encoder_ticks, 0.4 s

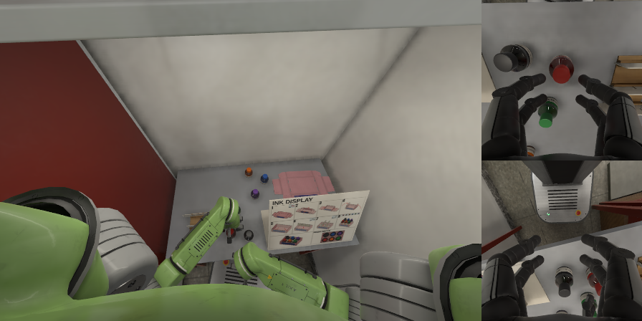R joints -75 -47 37 104 142 115 127, 131 -13 76, 0 0 -100, 1 100 0, 60, tips 18 -38 147, 18 37 147, -18 37 147, -18 -38 147. L joints -31 -51 53 88 144 111 97, 270 82 75, 1 0 -100, -20 98 0, 48, tips 18 32 146, 18 -32 147, -18 -31 147, -18 32 147. Torso joints 844. Base. Camera 101 9 879, 56 7 -82, 13 -99 0
1199,1517,2467,3229,3662,3356,3493,60,18,-38,147,18,37,147,-18,37,147,-18,-38,147,1691,1473,2655,3053,3687,3305,3150,48,18,32,146,18,-32,147,-18,-31,147,-18,32,147,844,0,0,2048

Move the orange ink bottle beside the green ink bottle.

1201,1515,2470,3231,3660,3360,3488,60,18,-38,147,18,38,147,-18,38,147,-18,-38,147,1749,1596,2716,2961,3611,3445,3016,48,18,32,146,18,-32,147,-18,-31,147,-18,32,147,842,0,0,2048
